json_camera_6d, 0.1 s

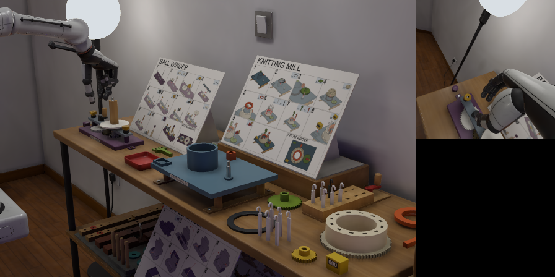R -409 -155 2208, 2 95 30, 42 -28 86, 45, tips 21 33 177, 33 99 178, 9 99 178, -14 57 94, -31 55 85. Base. Camera 638, -2 -95 -30
{"arm": {"position": [-0.409, -0.155, 2.208], "rotation": [-0.905, -0.114, 0.410, 0.425, -0.278, 0.861], "gripper": 0.045, "thumb": [0.021, 0.033, 0.177], "index": [0.033, 0.099, 0.178], "middle": [0.009, 0.099, 0.178], "ring": [-0.014, 0.057, 0.094], "little": [-0.031, 0.055, 0.085]}, "base": [0.000, 0.000, 0.000]}

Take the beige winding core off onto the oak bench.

{"arm": {"position": [-0.380, -0.158, 2.164], "rotation": [-0.837, -0.141, 0.529, 0.547, -0.254, 0.798], "gripper": 0.045, "thumb": [0.022, 0.033, 0.177], "index": [0.034, 0.100, 0.178], "middle": [0.009, 0.100, 0.178], "ring": [-0.014, 0.057, 0.093], "little": [-0.030, 0.055, 0.085]}, "base": [0.000, 0.000, 0.000]}
